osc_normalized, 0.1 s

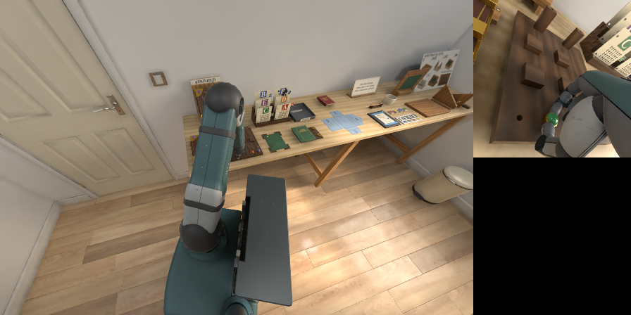R 18 -509 13, 1 0 -100, -12 -99 0, 6, tips 18 31 107, 18 61 108, 7 43 66. Base. Head -82 52. Camera -49 98 774, 9 -61 -79, -99 -14 0

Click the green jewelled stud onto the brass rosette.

[0.001, 0.000, 0.015, 0.000, 0.000, 0.000, 1.00, 0.000, 0.000, 0.000, 0.000, 0.000, 0.000, 0.000, 0.000, 0.000, 0.000, 0.000, 0.000, 0.000, 0.000]
